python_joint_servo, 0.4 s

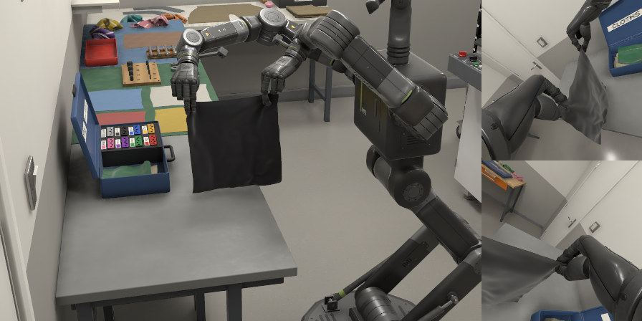R joints 116 25 -118 58 -11 55 112, 606 -56 1134, 8 34 -94, 21 91 35, 0, tips 14 39 125, 23 47 125, 6 49 126, -10 43 56, -22 42 51. L joints 135 -6 -99 102 92 -106 130, 378 -54 1144, 22 14 -97, -81 -52 -26, 0, tips 17 -39 125, 23 -49 125, 8 -49 127, -10 -43 56, -22 -42 51. Torso joints 292. Base. Camera 796 1661 1808, -17 -88 -44, -98 20 -1
right.servo_j([2.030, 0.429, -2.064, 1.015, -0.191, 0.959, 1.957])
right.gripper.move(0.000)
right.move_thumb(0.014, 0.039, 0.125)
right.move_index(0.023, 0.047, 0.125)
right.move_middle(0.006, 0.049, 0.126)
right.move_ring(-0.010, 0.043, 0.056)
right.move_little(-0.022, 0.042, 0.051)
left.servo_j([2.364, -0.104, -1.730, 1.775, 1.607, -1.853, 2.275])
left.gripper.move(0.000)
left.move_thumb(0.017, -0.039, 0.125)
left.move_index(0.023, -0.049, 0.125)
left.move_middle(0.008, -0.049, 0.127)
left.move_ring(-0.010, -0.043, 0.056)
left.move_little(-0.022, -0.042, 0.051)
torso.move(0.292)
base.move(0.000, 0.000, 0.000)

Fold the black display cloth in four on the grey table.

right.servo_j([1.998, 0.350, -2.047, 0.829, -0.188, 1.106, 1.926])
right.gripper.move(0.001)
right.move_thumb(0.017, 0.060, 0.117)
right.move_index(0.021, 0.039, 0.121)
right.move_middle(0.005, 0.037, 0.120)
right.move_little(-0.022, 0.042, 0.050)
left.servo_j([2.373, -0.110, -1.723, 1.744, 1.615, -1.865, 2.255])
left.move_thumb(0.017, -0.059, 0.117)
left.move_index(0.020, -0.039, 0.121)
left.move_middle(0.005, -0.038, 0.120)
left.move_ring(-0.010, -0.043, 0.055)
